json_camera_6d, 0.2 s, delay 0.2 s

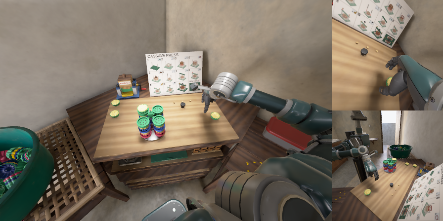R 211 -28 605, 2 70 72, 18 -71 68, 62, tips 15 8 125, 23 86 126, 7 86 125, -10 40 66, -22 39 59. Base. Head -28 46. Camera 555, 0 -69 -72
{"arm": {"position": [0.211, -0.028, 0.605], "rotation": [-0.984, -0.115, 0.136, 0.177, -0.708, 0.684], "gripper": 0.062, "thumb": [0.015, 0.008, 0.125], "index": [0.023, 0.086, 0.126], "middle": [0.007, 0.086, 0.125], "ring": [-0.010, 0.040, 0.066], "little": [-0.022, 0.039, 0.059]}, "base": [0.000, 0.000, 0.000], "head": [-0.491, 0.806]}

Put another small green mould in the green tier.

{"arm": {"position": [0.295, -0.009, 0.642], "rotation": [-0.955, -0.133, 0.265, 0.280, -0.696, 0.662], "gripper": 0.063, "thumb": [0.015, 0.008, 0.125], "index": [0.023, 0.085, 0.126], "middle": [0.007, 0.085, 0.125], "ring": [-0.010, 0.040, 0.065], "little": [-0.021, 0.039, 0.059]}, "base": [0.000, 0.000, 0.000], "head": [-0.490, 0.806]}
